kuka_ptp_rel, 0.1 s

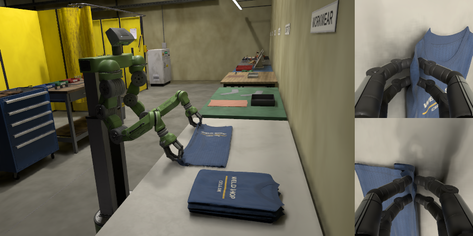R joints 18 -28 51 99 151 115 -54, 488 -290 833, 50 0 -87, -87 0 -50, 1, tips 19 -9 146, 18 7 146, -18 8 147, -18 -9 147. L joints 20 -27 50 100 151 116 -55, 487 299 834, 50 0 -87, 87 0 50, 2, tips 19 10 145, 18 -8 144, -18 -10 145, -18 9 144. Torso joints 619. Base. Camera 869 -1580 1448, -27 92 -28, 96 27 -5

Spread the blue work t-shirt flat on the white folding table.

R: GRIP(44.8)
R: SET_thumb({thumb_x 0.3, thumb_y -5.5, thumb_z 0.0})
R: SET_index({index_x 0.0, index_y 7.1, index_z 0.3})
R: SET_middle({middle_x 0.0, middle_y 6.7, middle_z 0.0})
R: SET_ring({ring_x 0.0, ring_y -6.9, ring_z 0.0})
L: GRIP(45.6)
L: SET_thumb({thumb_x 0.2, thumb_y 5.6, thumb_z 0.2})
L: SET_index({index_x 0.0, index_y -6.2, index_z 0.5})
L: SET_middle({middle_x 0.0, middle_y -5.9, middle_z 0.3})
L: SET_ring({ring_x 0.0, ring_y 6.3, ring_z 0.3})
